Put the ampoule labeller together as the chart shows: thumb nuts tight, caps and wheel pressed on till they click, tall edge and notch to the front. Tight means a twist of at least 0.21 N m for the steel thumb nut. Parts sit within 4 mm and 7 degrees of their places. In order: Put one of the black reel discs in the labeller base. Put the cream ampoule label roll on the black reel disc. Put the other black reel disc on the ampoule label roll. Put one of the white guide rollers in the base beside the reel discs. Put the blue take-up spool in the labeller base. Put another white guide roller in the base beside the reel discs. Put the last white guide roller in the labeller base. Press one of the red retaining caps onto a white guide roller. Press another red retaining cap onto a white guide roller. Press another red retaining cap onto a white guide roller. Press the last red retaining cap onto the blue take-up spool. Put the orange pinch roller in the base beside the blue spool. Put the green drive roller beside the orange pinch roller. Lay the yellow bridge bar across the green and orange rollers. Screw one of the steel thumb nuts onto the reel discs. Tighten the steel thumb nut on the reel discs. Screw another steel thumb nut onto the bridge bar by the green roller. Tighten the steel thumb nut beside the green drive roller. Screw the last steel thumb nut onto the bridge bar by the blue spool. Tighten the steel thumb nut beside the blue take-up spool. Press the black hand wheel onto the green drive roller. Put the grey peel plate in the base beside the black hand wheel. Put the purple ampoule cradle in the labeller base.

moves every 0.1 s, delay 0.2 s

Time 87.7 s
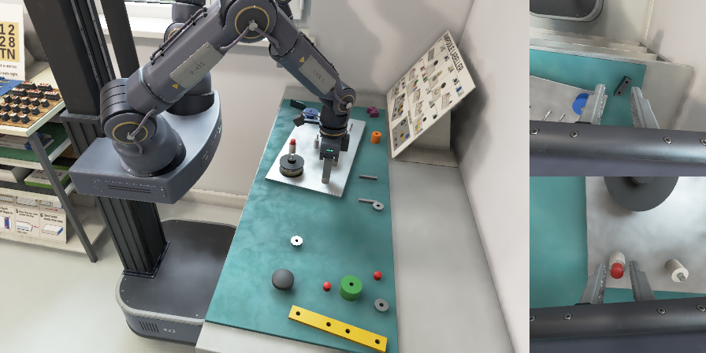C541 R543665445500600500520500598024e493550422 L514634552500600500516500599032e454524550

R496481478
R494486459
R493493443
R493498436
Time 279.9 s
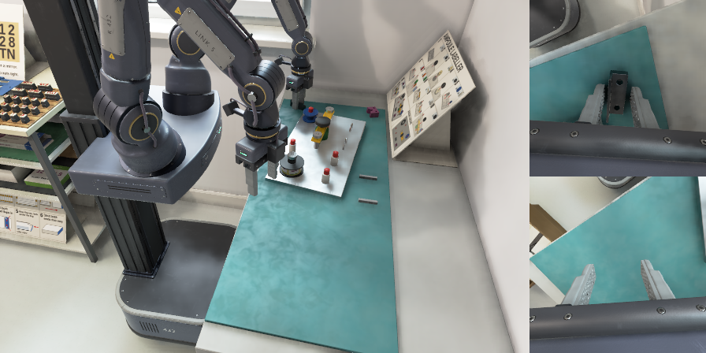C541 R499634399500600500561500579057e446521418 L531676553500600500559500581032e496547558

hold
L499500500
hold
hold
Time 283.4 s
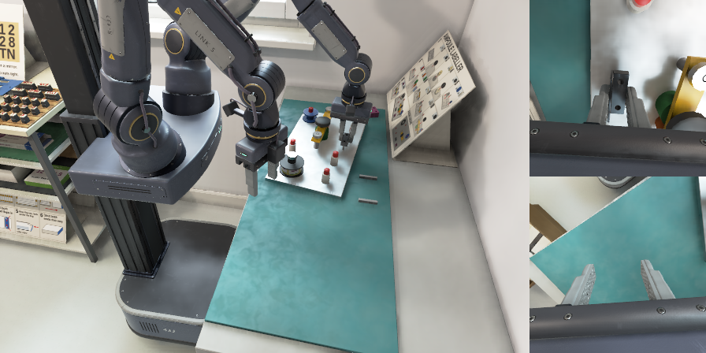C541 R499634399500600500561500579057e446521418 L564668487500600500407500536020e509555504

L499501501
hold
hold
hold
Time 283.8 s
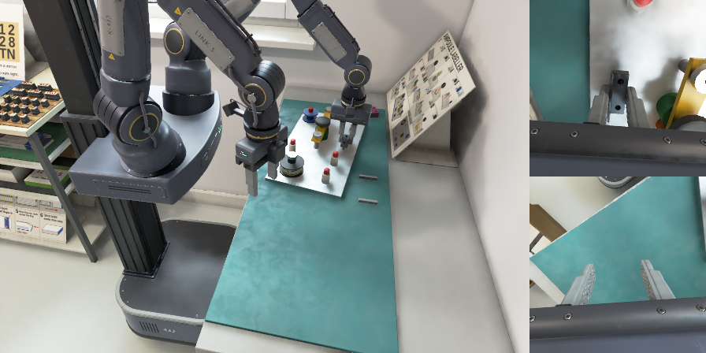C541 R499634399500600500561500579057e446521418 L564669487500600500407500536020e510555503

L499503500
L499507500
L499508500
L499506500499500500515
L499503500499500500507
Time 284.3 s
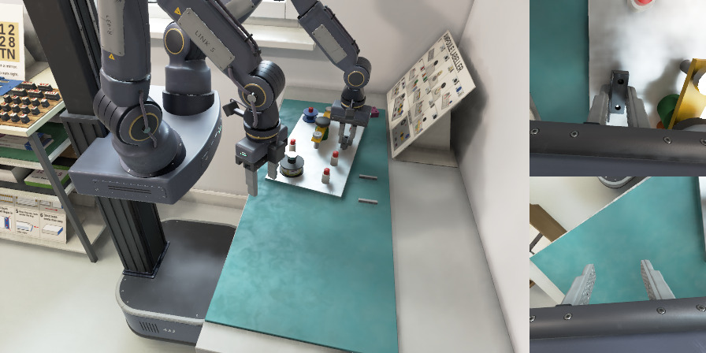C541 R499634399500600500561500579057e446521418 L564670487500600500407500536020e510556503

hold
hold
hold
hold
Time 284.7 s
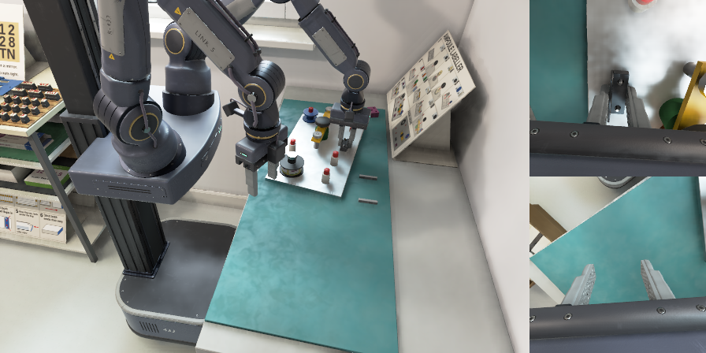C541 R499634399500600500561500579057e446521418 L564672487500600500407500536022e511557503

L500499501
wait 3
L501489504500506500504
L504479509500514500500
L511477520500525500500
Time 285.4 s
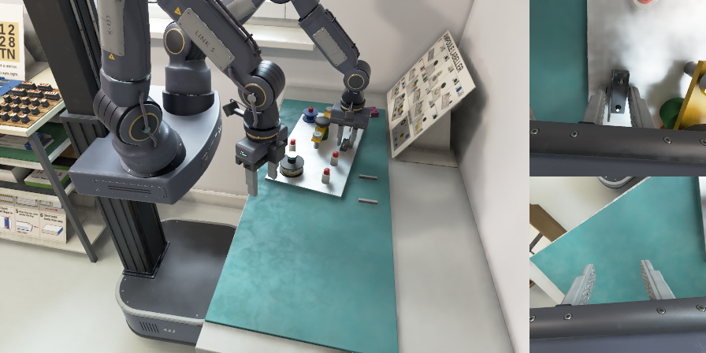C541 R499634399500600500561500579057e446521418 L564672487500600500407500536027e511557504

L516482530500535500514
L518488534500540500500
L518491533500542500500
L516495529500541500500
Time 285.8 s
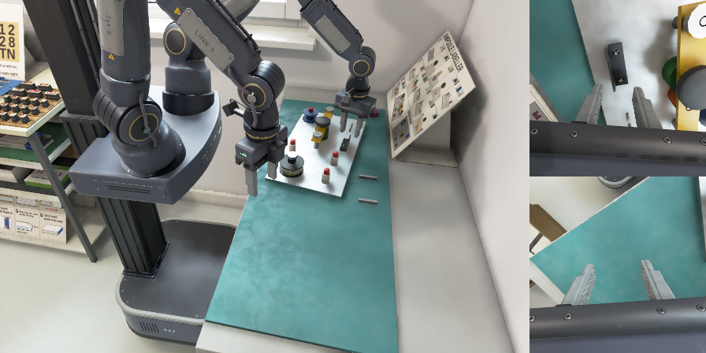C541 R499634399500600500561500579057e446521418 L568664495500600500424500565041e511555512

L516497528500542500500
L516498528500543500500
L515499527500542500500
L515500527500542500500
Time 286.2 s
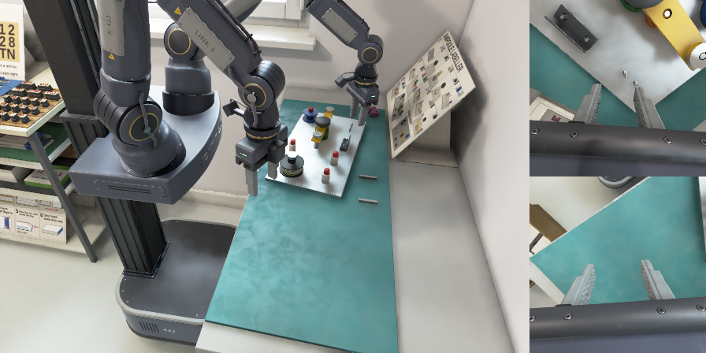C541 R499634399500600500561500579057e446521418 L576662508500600500476500597041e514558525

L515501527499542500500
L515501527499541499500
L515502529500542499500
L516503529500542500500
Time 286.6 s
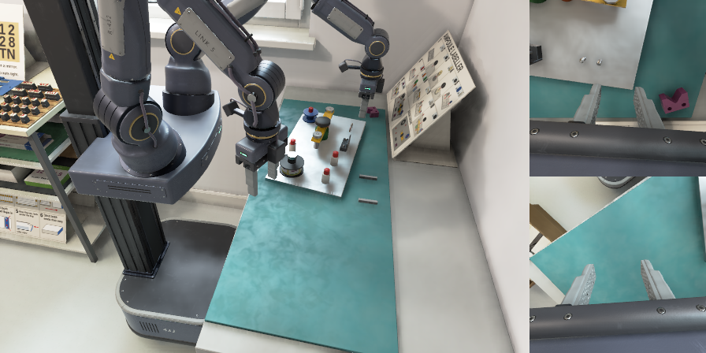C541 R499634399500600500561500579057e446521418 L583662520499600500537500593041e517564535

L517505530500541500500
L518506533500539499500
L517508531500535499500
L514510525500526499500
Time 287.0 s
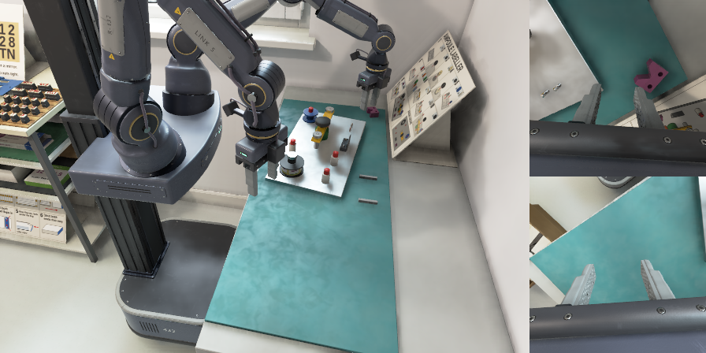C541 R499634399500600500561500579057e446521418 L590664532499600500584501554041e519573542

L509510516500517500500
L504505508501508500500
L500501502501503499500
hold
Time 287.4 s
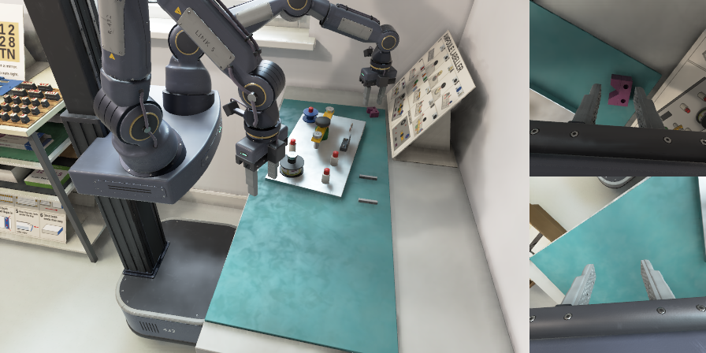C541 R499634399500600500561500579057e446521418 L596668543499600499598501518041e522584546

L499499500
hold
hold
hold
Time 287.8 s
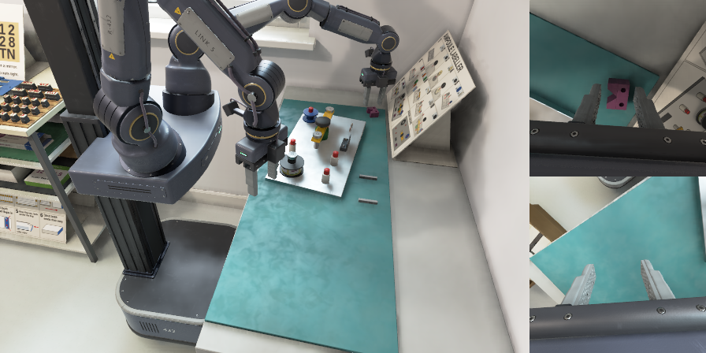C541 R499634399500600500561500579057e446521418 L597668544500600500599500515041e522584546

hold
hold
L499498499
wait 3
L499508499
L500516498500501500500
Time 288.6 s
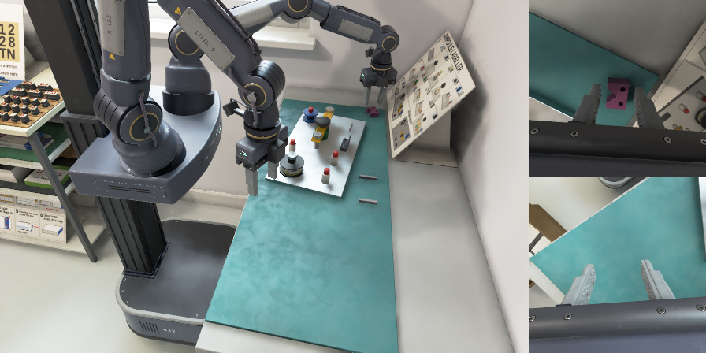C541 R499634399500600500561500579057e446521418 L597668544500600500599500515041e522584546

L500518499
L499512500
L498507500
hold
